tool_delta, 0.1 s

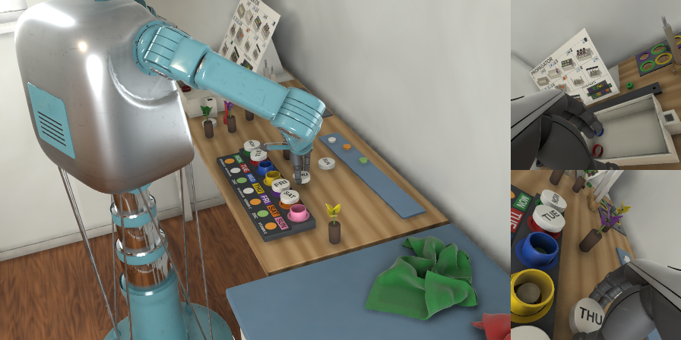R 55 943 1509, 0 100 0, 24 0 97, 44, tips 15 17 124, 21 76 126, 4 76 125. L -352 740 2037, 0 100 0, -66 0 -75, 47, tips 15 -16 125, 21 -78 126, 4 -78 126. Base. Camera 983, -4 52 85, 100 8 0

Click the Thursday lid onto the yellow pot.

R522493465501501515485t501514498i500491498m500494499 L500500500500500500499t500501500i500500500m500500500 B500500500
